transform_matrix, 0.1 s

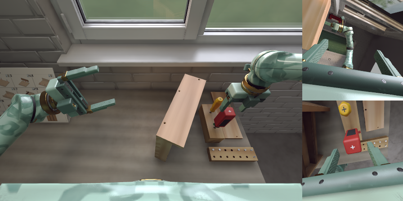R 391 -312 248, -1 2 -100, 0 -100 -2, 66. L 359 133 405, 25 -96 12, 14 16 98, 110. Base. Head 0 55. Camera 108 0 704, 57 0 -82, 0 -100 0
right matrix: 1.000 0.003 -0.008 0.391 0.004 -1.000 0.016 -0.312 -0.008 -0.016 -1.000 0.248; gripper: 0.066
left matrix: 0.957 0.144 0.252 0.359 0.228 0.161 -0.960 0.133 -0.179 0.976 0.121 0.405; gripper: 0.110
base: 0.000 0.000 0.000
head: 0.000 0.960

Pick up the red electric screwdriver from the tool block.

right matrix: 1.000 -0.001 -0.008 0.390 -0.001 -1.000 0.017 -0.311 -0.008 -0.017 -1.000 0.228
left matrix: 0.957 0.144 0.252 0.360 0.228 0.161 -0.960 0.133 -0.179 0.976 0.121 0.405
head: -0.002 0.960
